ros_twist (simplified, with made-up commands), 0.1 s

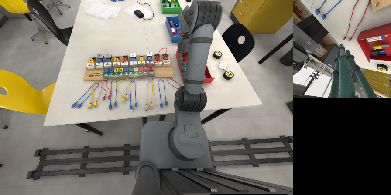R 439 -80 140, -63 -15 -76, 74 19 -65, 25. Base. Head 0 63. Camera 3 168 699, 45 0 -89, 0 -100 0

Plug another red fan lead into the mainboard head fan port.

twist: {linear: {x: -0.067, y: -0.001, z: -0.128}, angular: {x: -0.15, y: 0.43, z: 0.61}}
gripper: {position: 0.025}
cmd_vel: {linear: {x: 0.000, y: 0.000}, angular: {z: 0.00}}
head: {pan: 0.00, tilt: 0.00}
